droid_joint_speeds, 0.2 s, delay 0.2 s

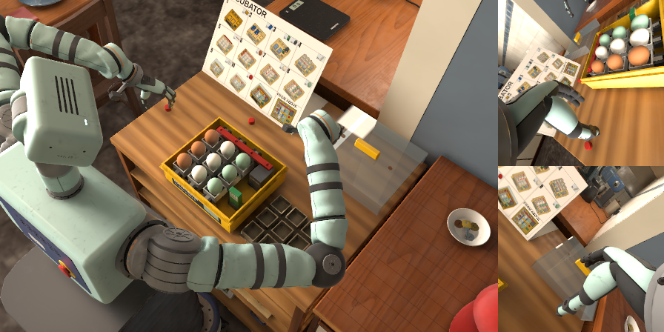R joints 53 60 -29 103 83 -100 72, 560 -280 1045, 0 0 -100, 100 0 0, 81, tips 12 -9 103, 18 87 105, 3 88 105. L joints 83 86 -87 129 84 -42 37, 421 200 993, 0 0 -100, -71 70 0, 51, tips 13 -7 104, 18 -71 106, 3 -71 105. Torso joints 279. Base. Camera -104 -539 1999, 43 33 -84, 61 -79 0

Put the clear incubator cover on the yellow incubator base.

[0.13, 0.26, -0.22, 0.13, 0.03, 0.25, 0.08, 0.00, 0.000, 0.000, 0.000, 0.000, 0.000, 0.000, 0.000, 0.000, 0.000, -0.36, 0.05, 0.48, 0.09, 0.01, -0.16, 0.03, 0.36, 0.000, 0.000, 0.000, 0.000, 0.000, 0.000, 0.000, 0.000, 0.000, -0.095, 0.000, 0.000, 0.00]
